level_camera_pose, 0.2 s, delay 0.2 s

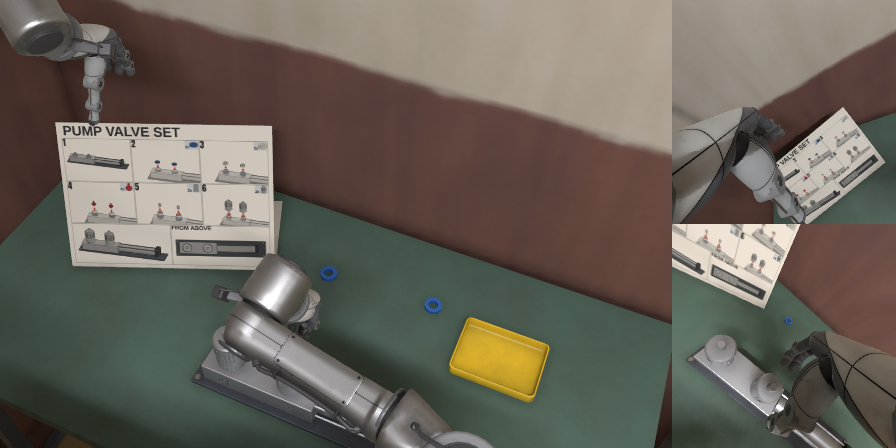R -88 1045 629, -10 96 -28, 31 29 91, 75, tips 11 6 133, 26 97 135, 6 96 135, -11 43 71. L -357 747 905, 0 100 0, -14 0 -99, 104, tips 9 10 133, 25 -112 135, 6 -113 135, -11 -113 131. Camera 1227, -1 76 65, 100 1 0
R478761407490596472531529591075t500500500i500500500m500500500r500500500 L411687476500600500486500401104t500500500i500500500m500500500r500500500

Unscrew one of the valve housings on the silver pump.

R478769407490596472531529591058t501509500i500494500m500495500
